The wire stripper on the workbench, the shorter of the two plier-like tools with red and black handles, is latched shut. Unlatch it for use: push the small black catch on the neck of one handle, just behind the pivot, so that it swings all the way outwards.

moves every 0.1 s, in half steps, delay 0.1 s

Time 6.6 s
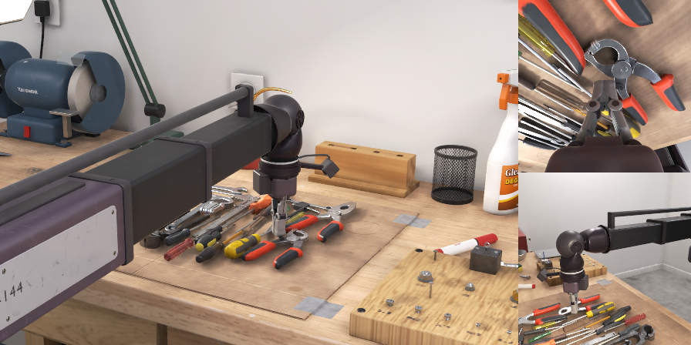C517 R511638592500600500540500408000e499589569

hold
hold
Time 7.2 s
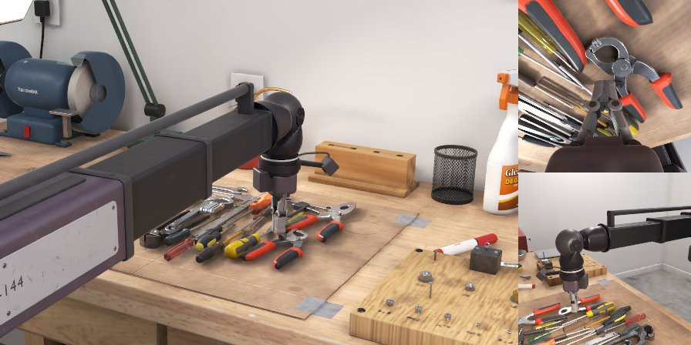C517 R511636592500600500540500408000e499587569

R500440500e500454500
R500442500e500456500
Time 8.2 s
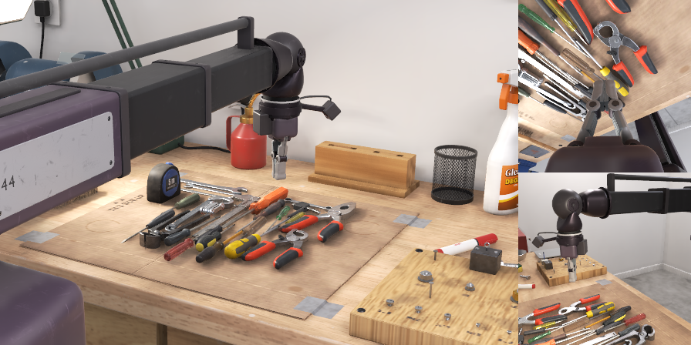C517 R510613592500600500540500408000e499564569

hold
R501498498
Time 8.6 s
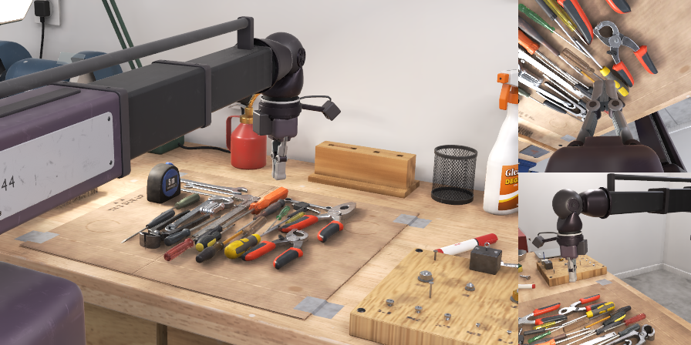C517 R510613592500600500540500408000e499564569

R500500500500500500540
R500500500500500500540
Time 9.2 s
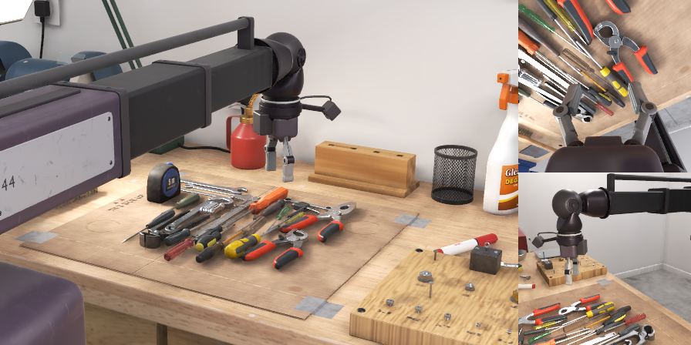C517 R510613592500600500540500408067e499564569

hold
hold
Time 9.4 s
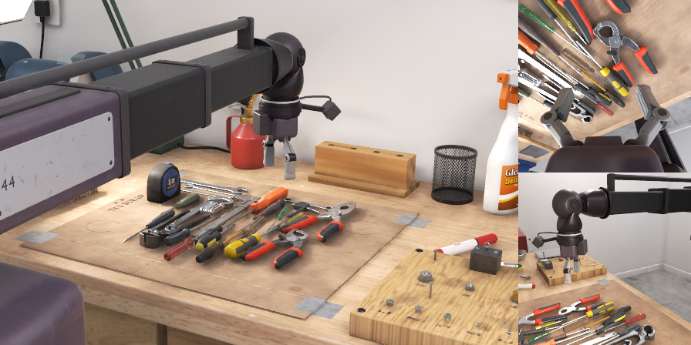C517 R510613592500600500540500408070e499564569

hold
hold
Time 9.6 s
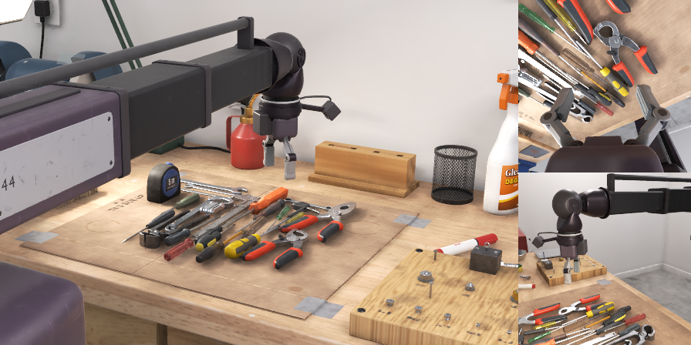C517 R510613592500600500540500408070e499564569

hold
hold
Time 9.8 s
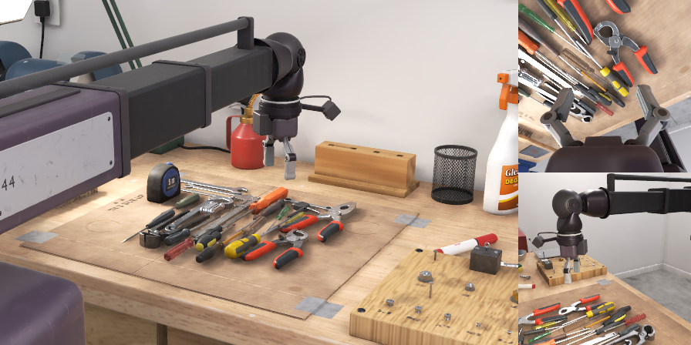C517 R510613592500600500540500408070e499564569

hold
hold
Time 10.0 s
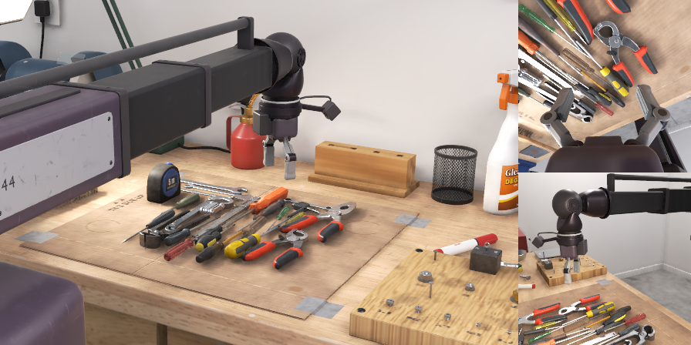C517 R510613592500600500540500408070e499564569

hold
hold
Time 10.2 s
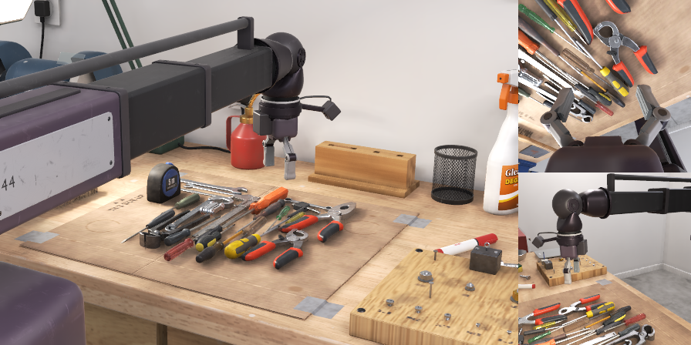C517 R510613592500600500540500408070e499564569

done
